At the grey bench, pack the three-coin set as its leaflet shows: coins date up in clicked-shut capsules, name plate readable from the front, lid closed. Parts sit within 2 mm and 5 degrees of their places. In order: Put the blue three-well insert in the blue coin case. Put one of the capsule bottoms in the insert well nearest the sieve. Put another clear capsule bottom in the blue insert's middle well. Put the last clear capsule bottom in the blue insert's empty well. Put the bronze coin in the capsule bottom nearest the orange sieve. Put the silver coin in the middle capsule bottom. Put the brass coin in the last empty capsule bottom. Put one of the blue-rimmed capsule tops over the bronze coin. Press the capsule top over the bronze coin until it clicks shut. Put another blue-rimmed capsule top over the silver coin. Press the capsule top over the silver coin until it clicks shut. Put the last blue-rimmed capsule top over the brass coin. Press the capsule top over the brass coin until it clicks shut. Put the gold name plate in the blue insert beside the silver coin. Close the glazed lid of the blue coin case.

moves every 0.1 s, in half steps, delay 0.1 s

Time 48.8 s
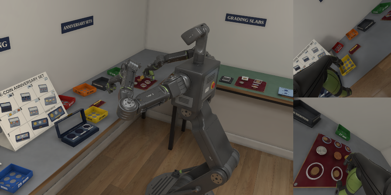C527 R515728780499600501432499573033t515513609i515580611m506543574r490540566l478539560e607661767 L467687630500600500584500445077t515499625i524407625m506407625r490460566l478461560e487665544

R501500498
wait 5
R501496498
hold
hold
hold
R500508496
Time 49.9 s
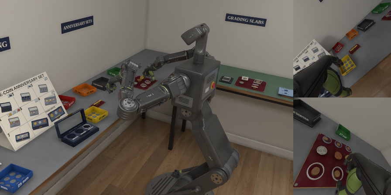C527 R515729780499600501432499573033t515513609i515580611m506543574r490540566l478539560e607661767 L467687630500600500584500445077t515499625i524407625m506407625r490460566l478461560e487665544

R498518495
R500522496
R501516498
R503510499
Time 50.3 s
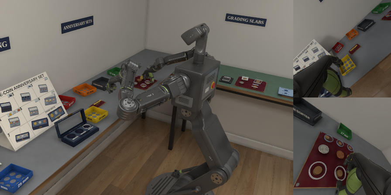C527 R514733779499600501432499573033t515513609i515580611m506543574r490540566l478539560e606663767 L467687630500600500584500445077t515499625i524407625m506407625r490460566l478461560e487665544

R503504499
hold
hold
R500498500t501505498i501495497
Ri502490497
